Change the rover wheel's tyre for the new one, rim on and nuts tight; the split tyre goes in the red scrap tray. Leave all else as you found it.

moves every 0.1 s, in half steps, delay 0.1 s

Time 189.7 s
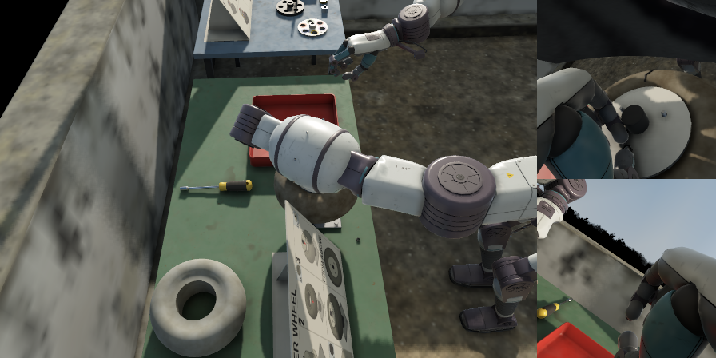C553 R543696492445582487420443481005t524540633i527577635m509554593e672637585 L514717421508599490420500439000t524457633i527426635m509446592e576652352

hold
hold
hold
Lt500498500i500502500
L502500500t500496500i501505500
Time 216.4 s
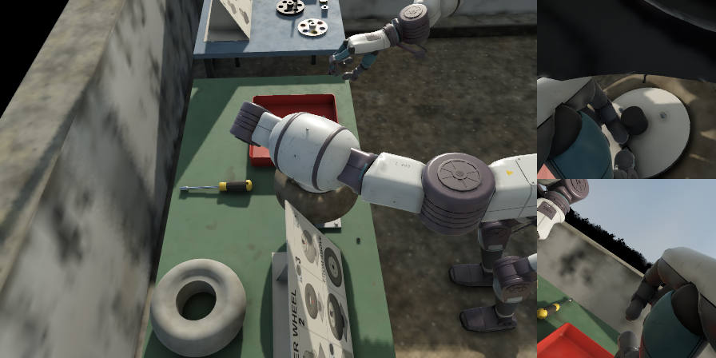C553 R543695492445582487420443481005t524540633i527577635m509554593e672637585 L514717420508599488420499440002t524458633i527426636m509445593e576651353

Lt501499500i501505500
Lt501501500i501505500
Lt500499499i500501499
Lt500495498i500503498m500500498
L500500500500498500500i500502498m500500497
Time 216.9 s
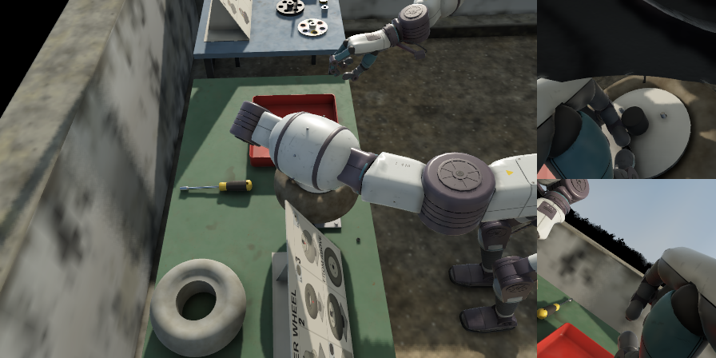C553 R543695492445582487420443481005t524540633i527577635m509554593e672637585 L514717420508599488420499440000t524457633i527431636m509445593e576651353

Lm500501496
Lm500500496
Lt501495498i501504498m500500496
L500500500500480500500m500500496
L498500498500440500500t501494498i501505498m500500496
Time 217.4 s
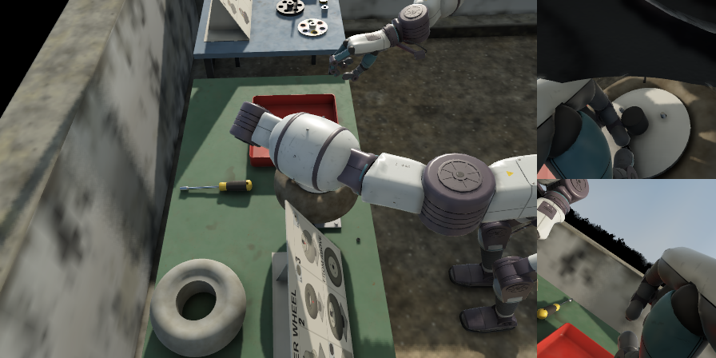C553 R543695492445582487420443481005t524540633i527577635m509554593e672637585 L514717421508599488422499437000t524456633i527431635m509445587e576651353

L496502494500408500500t501493497m500500496e523506373
L496502492502396502500t502492497i501505498m500500496
L498502492504398502500t502492496i501506497m500500497e541494359
L500500492504406502500t502491496m500499498e541480379
L502500494504412502500i501507496e538458399
